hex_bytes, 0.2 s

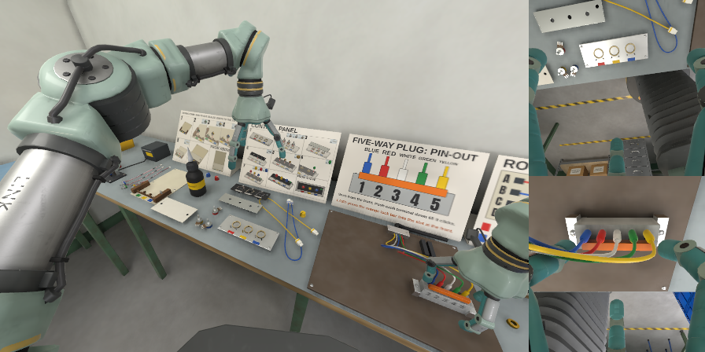R 427 451 199, 0 100 0, 56 0 -83, 90, tips 0 -53 146, 46 27 146, -45 26 147. L -33 223 467, 0 100 0, 100 0 -9, 142, tips 0 82 147, 71 -41 147, -71 -41 147. Base. Camera 517, 0 54 84, 100 0 0

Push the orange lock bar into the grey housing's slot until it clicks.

8187F18077E87EA7FF8338008967DA77D7B17D98857B17CD800800800800800800000800800800800800800800800800800800800
